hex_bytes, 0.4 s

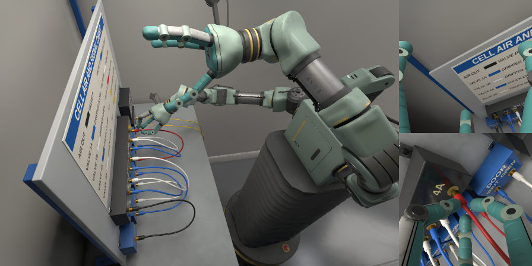R -197 662 614, -75 64 -19, 62 77 16, 17, tips 0 -17 146, 15 8 146, -14 8 146. L -55 197 348, -96 18 -21, -21 0 98, 142, tips 0 82 147, 71 -41 147, -71 -41 147. Base. Camera 1732, 6 74 67, 100 -8 0

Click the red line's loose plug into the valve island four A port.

7F881682BB36843827DE18008008007F280080880E7F98078048047F2800800800000800800800800800800800800800800800800
